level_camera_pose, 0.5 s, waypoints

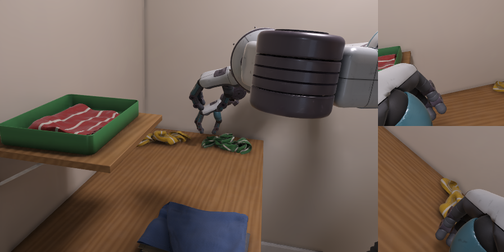R 117 567 1549, -4 100 6, -99 -4 10, 40, tips 21 28 153, 30 88 155, 6 88 154. L 84 289 1038, -3 89 46, 98 12 -16, 40, tips 21 -28 153, 30 -88 154, 6 -88 155. Base. Camera 669, 1 33 94, 100 -4 0
R529642637496600506401496510040t500500500i500500500m500500500 L521572510497589546598512484040t500500500i500500500m500500500 B500500500

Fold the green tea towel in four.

R525648641497600506401498484040 L528590518488579560598500520040i500501500
